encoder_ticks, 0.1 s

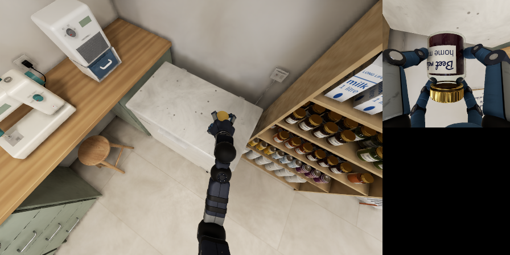R joints 24 10 107 -1 -67 -44, 494 -220 1125, 70 -31 -64, 70 46 55, 70, tips 0 -49 146, 49 0 146, 2 37 145, -37 -1 145. Torso joints 674. Base. Head -13 68. Camera 255 -13 1738, 36 -9 -93, -23 -97 0
2324,2165,3265,2041,1287,1542,70,0,-49,146,49,0,146,2,37,145,-37,-1,145,674,0,0,2048,1895,2827

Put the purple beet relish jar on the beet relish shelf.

2322,2165,3267,2045,1285,1539,55,1,-22,139,9,-13,131,-7,7,133,-7,7,134,674,-30,-59,2003,1895,2827
